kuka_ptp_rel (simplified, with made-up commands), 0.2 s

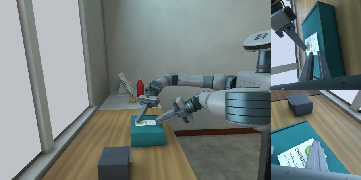R joints 94 33 -92 99 -105 40 23, 739 11 910, 48 61 -63, 79 -62 0, 0. L joints 101 35 -103 136 -151 75 16, 623 49 917, 81 -31 -49, -53 -2 -85, 12. Torso joints 537. Base. Camera 726 884 1248, 2 -98 -18, -100 -1 -5

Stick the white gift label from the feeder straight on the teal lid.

R: GRIP(3.7)
L: PTP_REL {A1 -0.55, A2 3.05, A3 -0.41, A4 0.74, A5 -1.00, A6 -1.72, A7 -1.33}
L: GRIP(7.2)
